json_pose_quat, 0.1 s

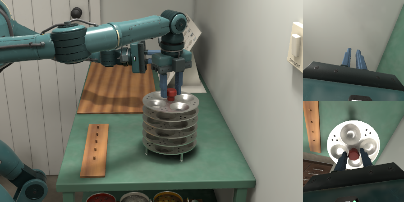R 615 -246 195, 1 1 -100, 95 30 2, 39. L 667 13 224, 93 -37 7, 7 -1 -100, 16. Base. Camera 305 -1276 628, 22 89 -40, 97 -23 2
{"right": {"position": [0.615, -0.246, 0.195], "rotation": [0.002, 0.590, 0.807, 0.008], "gripper": 0.039}, "left": {"position": [0.667, 0.013, 0.224], "rotation": [0.413, -0.379, 0.568, -0.603], "gripper": 0.016}, "base": [0.000, 0.000, 0.000]}

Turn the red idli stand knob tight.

{"right": {"position": [0.615, -0.246, 0.196], "rotation": [0.002, 0.366, 0.930, 0.005]}}
